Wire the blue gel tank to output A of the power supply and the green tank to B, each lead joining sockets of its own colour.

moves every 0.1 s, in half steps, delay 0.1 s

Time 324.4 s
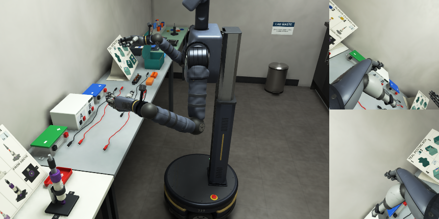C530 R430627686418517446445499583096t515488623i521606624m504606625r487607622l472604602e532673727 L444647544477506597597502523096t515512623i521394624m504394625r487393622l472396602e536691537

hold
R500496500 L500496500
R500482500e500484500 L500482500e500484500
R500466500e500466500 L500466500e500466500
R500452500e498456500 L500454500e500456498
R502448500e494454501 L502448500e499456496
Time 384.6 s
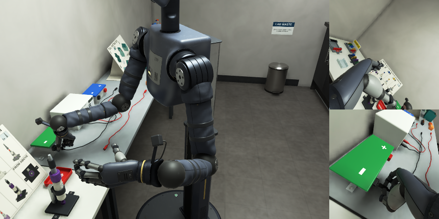C530 R366715520475595479512524596000t518538605i518558608m507546562r490544556l478542551e443663548 L451624400433506574574502567096t515512623i521394624m504394625r487393622l472396602e534668439

R476498496
hold
hold
hold
R488500498t503521485i506477482
R492500499t501510494i502488493
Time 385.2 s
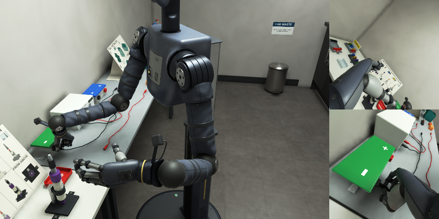C530 R364715520475595480512524596000t517538605i518558608m507546562r490544556l478542551e441662548 L451624400433506574574502567096t515512623i521394624m504394625r487393622l472396602e534668439

R496500501t500499500i500499500
R498502502t500498500i500501500
Rt500497500i500503500
R500502500t500496502i500503500
R502502500t500492501i499507500m500499504r500499502l500499501
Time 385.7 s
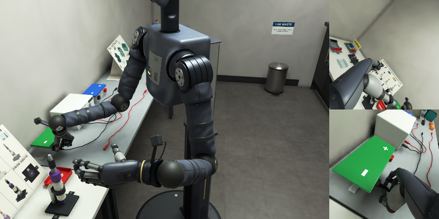C530 R364715520474594479512524596004t517535605i518561608m507546562r490544556l478542551e442663548 L450624400433506574574502567096t515512623i521394624m504394625r487393622l472396602e534668439

Rm500498507r500498505l501498505
Ri499503500m500498507r501496505l500498504
Rt500499500m500499507r500499504l501498504
R502498500r500501504l501498503
R508488503502496500500m500501503r500501504l501499503
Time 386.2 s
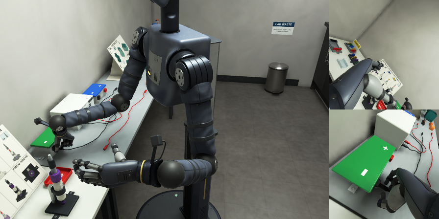C530 R364716521474594479512524596013t517527606i517567608m507543572r490541562l479539556e442663548 L450624400433506574574502567096t515512623i521394624m504394625r487393622l472396602e534668439

R517476507502490502500r500500502
R535474511503478505500r500499501l500500501
R552478518507466507500r500499501l500500501e547526562
R563486525509456509500e558526583
R566496530507448509500r500500501l500501501e564520598
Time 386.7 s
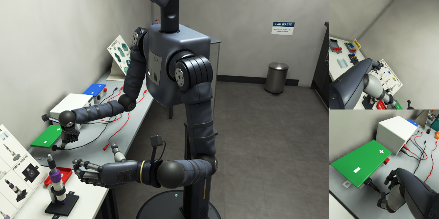C530 R373710524475594478492520598013t517527606i517567608m507544574r490541565l479538559e449667556 L450624400433506574574502567096t515512623i521394624m504394625r487393622l472396602e534668439

R566500534506444511500r500500501e565510609
R562500533506444513500e560498614
R562500533504446513500e555486617
R562500533502446512500e551472621
R564498530500444512500e547458622
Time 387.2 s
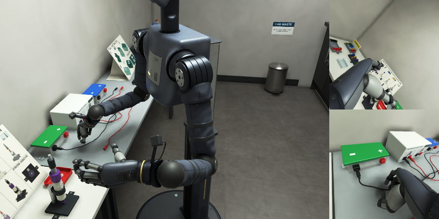C530 R392710533478593470439511579013t517527606i517567608m507544574r490540566l478539560e468666591 L450624400433506574574502567096t515512623i521394624m504394625r487393622l472396602e534668439

R571496527500444514500e543444620
R579498524498446514500e538434615
R584502519496446512500e531428606
R581508510496450512500e524432584
R572512505495458509500
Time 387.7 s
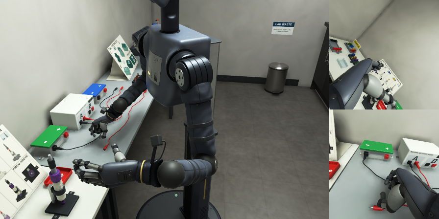C530 R411710538484590460410503543013t517527606i517567608m507544574r490540566l478539560e476653616 L450624400433506574574502567096t515512623i521394624m504394625r487393622l472396602e534668439

R548516501495470505500
R526518500497480504500
R508514501
hold
hold
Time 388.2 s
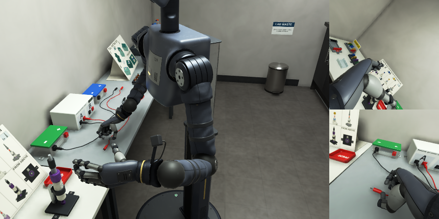C530 R420713538489589455403500524013t517527606i517567608m507544574r490540566l478539560e479644624 L450624400433506574574502567096t515512623i521394624m504394625r487393622l472396602e534668439

R500500500500500500500
R500502498
R497512492
R494524485
R492538483
R492546483
R495542491500502500500
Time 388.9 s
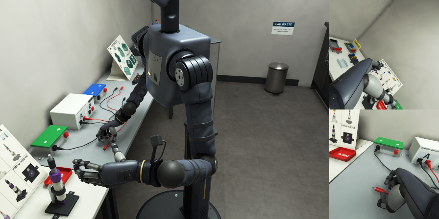C530 R419719535489589455403500524013t517527606i517567608m507544574r490540566l478539560e480650619 L450624400433506574574502567096t515512623i521394624m504394625r487393622l472396602e534668439

R498530498e500512488
R500516500
hold
hold
Rt500504500i500496500
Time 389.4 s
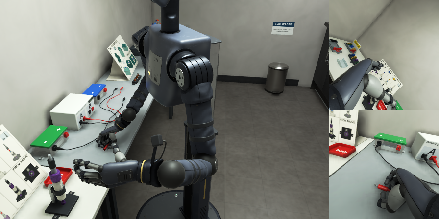C530 R419724534488588455403500525013t518527606i517566607m507544574r490540566l478539560e480651617 L450624400433506574574502567096t515512623i521394624m504394625r487393622l472396602e534668439

hold
Ri501495500
Rt500503501i501496501
Ri500496501
Rt499502501i500496501
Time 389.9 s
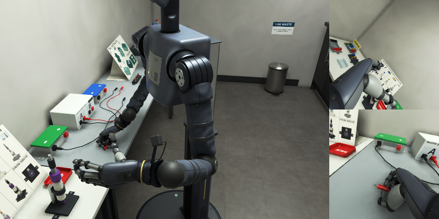C530 R419724534488588455403500525005t518532606i519560608m507544574r490540566l478539560e480651617 L450624400433506574574502567096t515512623i521394624m504394625r487393622l472396602e534668439

Rt499503500i500495500
Rt499502500i500499500
Rt500501499i501499499r500500499
Rt500503498i501496498m500500497r500500497l501500497
hold
Rt499504498i500495498m500500497r500500497
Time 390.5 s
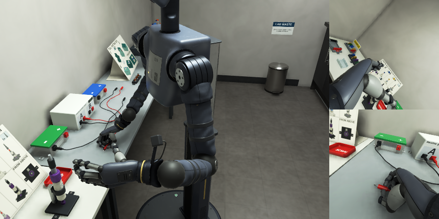C530 R418724534488588455403500525002t518534606i519558607m507544573r490540565l479539559e480652617 L450624400433506574574502567096t515512623i521394624m504394625r487393622l472396602e534668439

Rm500500497r500500497l501500498
Rt500504499m500500497r500500497l501500498
hold
R502502502t500506497i501493497m500500497r500500497l500500498
R500492502t501515492i503486492r500501498
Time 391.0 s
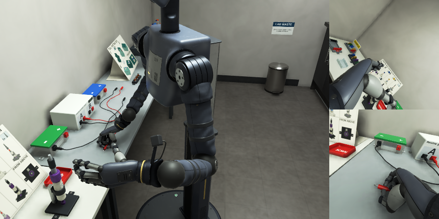C530 R418724534488588455403500525001t518534606i519557607m507544568r490540560l480539555e480652617 L450624400433506574574502567096t515512623i521394624m504394625r487393622l472396602e534668439

R496482501500504500500t503523485i505478484m500500498l500501499
R484474502500512500500t503524484m500501498r499501498l500501499
R471474502500520500500t502520488i504481487m500500497r499501498l500501498
R457478506502528500500t502516491i503485490m500500497r500501497
R450488509502534498500t501511494i502488493m500501497l500501498
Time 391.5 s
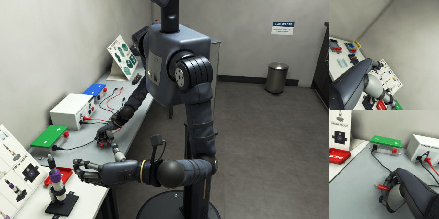C530 R414719535484588456406500535000t518535606i519557608m507544563r490541557l479541552e480652616 L450624400433506574574502567096t515512623i521394624m504394625r487393622l472396602e534668439

R448494512502538498500m500501499r500501499e498530457
R451496515502538500500r499502499l500501499e497530455
R455498518502538500500e499530453
R459498518502538500500t504512493e499528451
R463496521502538500500e497526451
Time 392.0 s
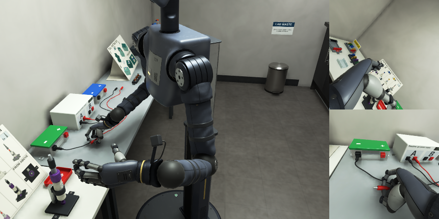C530 R399718539469589467426500567000t516535606i525555607m507545562r490543555l478542550e480661603 L450624400433506574574502567096t515512623i521394624m504394625r487393622l472396602e534668439

R467494519500538498500e495524451
R471494520500538498500e493524450
R473492518502538498500e491522450
R475492517502538498500t505512493i497489492m500500501l500500501e488520448
R473488516500538500500e484516447
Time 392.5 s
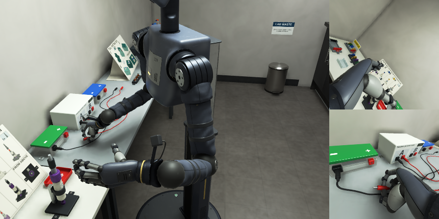C530 R392716545462590479451500587000t516535606i524555607m507545562r490543555l478542550e478666593 L450624400433506574574502567096t515512623i521394624m504394625r487393622l472396602e534668439

R476488515500538500500e482516447
R476488513502538498500i502490495e473514448
R476490511502538498500e456508459
R473490506500538498500e449504462
R471492504500538498500e452504453
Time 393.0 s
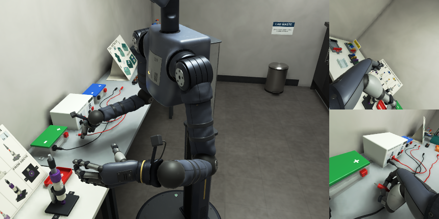C530 R385713549458590494484499599001t520535605i519556608m507545563r490544555l478542551e472670580 L450624400433506574574502567096t515512623i521394624m504394625r487393622l472396602e534668439

R469496502500538498500e456502443
R470502500500534498500t501512494i502489493
R472508498500528500500
R478514499500520500500
R486514498500512500500
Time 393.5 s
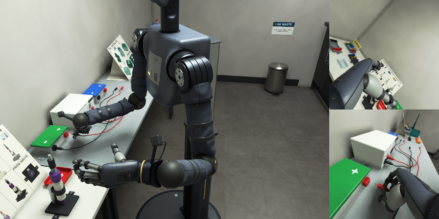C530 R377714549459591506514500599001t520535605i519556608m507545563r490544555l478542551e460670567 L450624400433506574574502567096t515512623i521394624m504394625r487393622l472396602e534668439

R494508499500506500500
hold
hold
R498500502499496496500
R493500503499492494500
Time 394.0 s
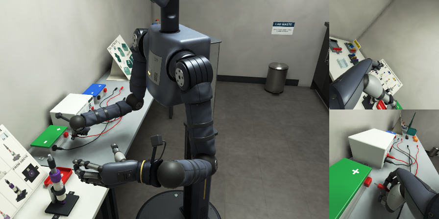C530 R376716549460591507517500598001t520535605i519556608m507545563r490544555l478542551e458670564 L450624400433506574574502567096t515512623i521394624m504394625r487393622l472396602e534668439

R492498503499490494500
R492498503499490494500
R490500502
R488500502500498498500
R488500502
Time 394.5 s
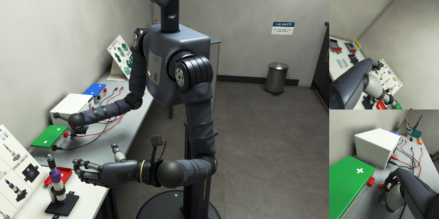C530 R374716550463593504511500599001t520535605i519556608m507545563r490544555l478542551e456669565 L450624400433506574574502567096t515512623i521394624m504394625r487393622l472396602e534668439

R488500502
R492500503
Rt501513494i503487492
Rt502515492i504485489
Rt502518490i504483487
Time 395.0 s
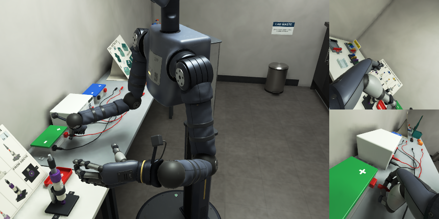C530 R372715550464593505511499599001t519535605i519556608m507545563r490544555l478542551e454669565 L451624400433506574574502567096t515512623i521394624m504394625r487393622l472396602e534668439

Rt503522487i505480484
R492498501t503524484i506478482
R486498500t503525484i506477481
R482498499
R482500499
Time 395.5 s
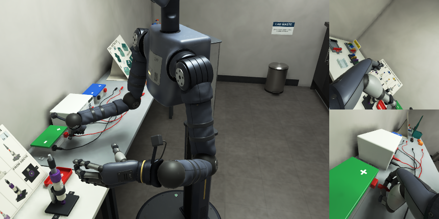C530 R371716550464593505511499599000t519536605i519557608m507545563r490544555l478542551e453668564 L450624400433506574574502567096t515512623i521394624m504394625r487393622l472396602e534668439

R480498499
R478498499
R478498499
hold
hold
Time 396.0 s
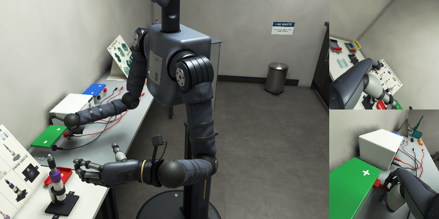C530 R369716550464593505512499599000t518536605i518557608m507545563r490544555l478542551e452668563 L451624400433506574574502567096t515512623i521394624m504394625r487393622l472396602e534668439

hold
R490498499t502513493i503486491
R494498501t500500499i500499500
R496498501t500498500i500501500
R498500502500498500500t500497500i500502500
R502500502t500496501i500503499
R504500503t500493500i499508499m500499503r500499502l500500501
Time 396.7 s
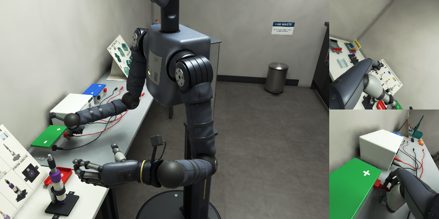C530 R369715550464593504511499599003t518534605i518559608m507545563r490544555l478542551e452668564 L450624400433506574574502567096t515512623i521394624m504394625r487393622l472396602e534668439

Rt499494501m500499506r501497504l501498505
Rt499497500m500500506r500499504l501499503
Ri500501500m499500506r500499507l501498505
Rm499499505r500499505l501499504
R502498500m500499504r500499504 L502500500
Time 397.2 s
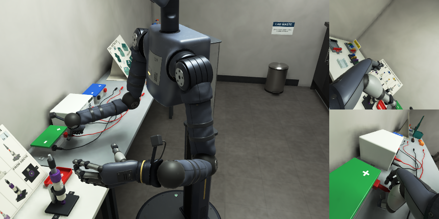C530 R369715550464593504511500599014t517527606i517567607m507545570r490541561l478540555e453668564 L450624400433506574574502567096t515512623i521394624m504394625r487393622l472396602e534668439

R504486499r500500502l500500502 L516500504
R507474497500496502500r500500502 L535500511498498498500
R507460493501486510500m500500501e516504529 L558500517495496493500
R512450490501476518500 L580500522493494491500
R529444482500466524500 L597496525494492489500
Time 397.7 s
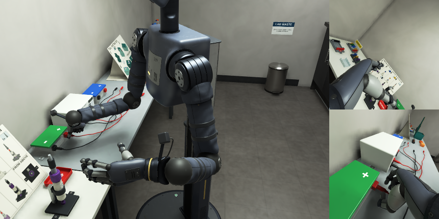C530 R370709549459591502504499600013t517527606i517567607m506543574r490540566l478539559e456669569 L459624402431510572572501569096t515512623i521394624m504394625r487393622l472396602e542667443

R546446474498460526500 L608494524494492489500
R559458470498464524500 L612492525492492487500e565482542
R559472470497470520500 L612490525492492485500
R546486476496480514500 L610486524492492485500
R531496484497488510500 L608484524492492485500
